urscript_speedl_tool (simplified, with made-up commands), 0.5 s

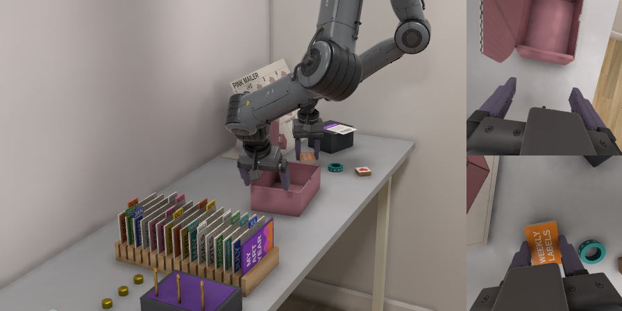R 222 734 1990, 0 99 11, 100 0 2, 49. L 71 640 1549, 18 87 46, 93 0 -36, 94. Base. Camera 1552, -1 34 94, 100 3 0

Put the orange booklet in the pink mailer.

right: speedl(in_tool([-0.127, 0.000, -0.126, 0.08, 0.01, -0.67]), a=5)
right: rq_move(149)
left: speedl(in_tool([0.000, 0.000, 0.000, 0.00, 0.00, 0.00]), a=5)
left: rq_move(0)
set_base([0.000, 0.000, 0.000])
